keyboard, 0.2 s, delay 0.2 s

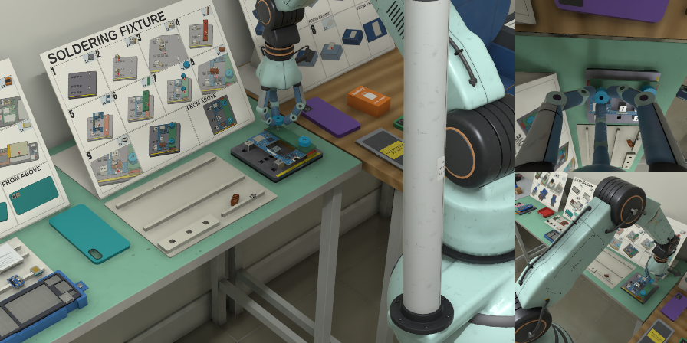R 49 980 1540, 0 100 0, 26 0 -97, 20, tips 0 -18 146, 16 9 146, -15 8 146. Base. Camera 1841, 0 59 81, 100 -1 0

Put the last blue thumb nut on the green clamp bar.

> f2 x15
